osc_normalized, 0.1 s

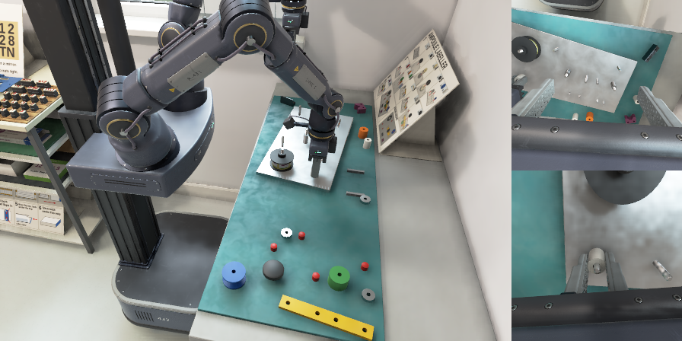R 505 -43 45, 0 0 -100, 4 100 0, 21. L 397 203 283, 0 0 -100, 0 100 0, 110. Base. Camera 461 -833 714, -12 74 -66, 99 16 0

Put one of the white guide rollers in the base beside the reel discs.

[0.000, 0.000, 0.000, 0.000, 0.000, 0.000, 0.35, 0.000, 0.000, 0.000, 0.000, 0.000, 0.000, -1.00, 0.000, 0.000, 0.000]
